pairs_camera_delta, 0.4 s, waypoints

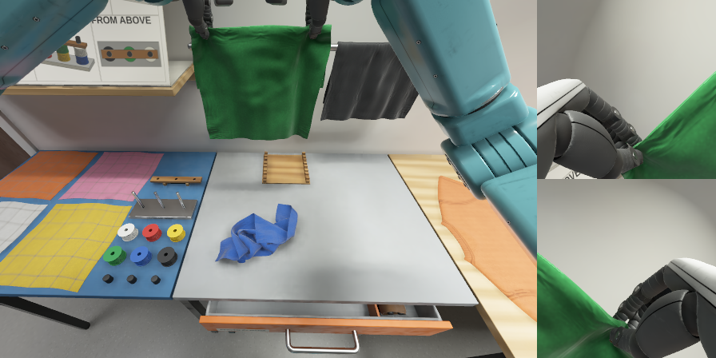R 79 -266 368, 1 17 99, 1 -99 17, 0, tips 15 41 122, 21 55 124, 4 54 123. L -113 -268 371, 0 16 99, -1 99 -16, 0, tips 14 -42 123, 21 -54 126, 4 -54 125. Base. Head 0 45. Camera 1292, 0 -71 -71

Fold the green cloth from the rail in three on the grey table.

R: position x=+0 y=+52 z=+14 rotation rx=-5.3 ry=-0.1 rz=+0.0 grip=+1 thumb thumb_x=+2 thumb_y=+10 thumb_z=-4 index index_x=-1 index_y=-7 index_z=-2 middle middle_x=+0 middle_y=-1 middle_z=+0 | L: position x=+0 y=+54 z=+14 rotation rx=-5.4 ry=+0.1 rz=-0.1 grip=+1 thumb thumb_x=+3 thumb_y=-12 thumb_z=-4 index index_x=-1 index_y=+12 index_z=-5 middle middle_x=-1 middle_y=+3 middle_z=-1 | base forward=+0 left=+0 turn_left=+0.0 | head pan=+0.1 tilt=+0.0
